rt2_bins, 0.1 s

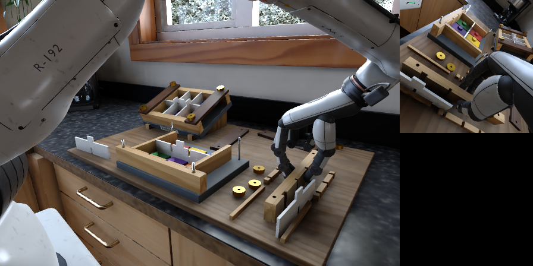R 598 -159 52, -1 3 -100, -12 99 3, 20, tips 21 45 177, 34 86 178, 9 87 178, -14 57 94, -31 55 85. Base. Camera 76 -392 334, 65 68 -33, 72 -70 -3

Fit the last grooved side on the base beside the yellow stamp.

0 128 128 128 128 128 128 220 128 128 128 128 129 129 128 127 128 128 128 128 128 128 128 128 128 128
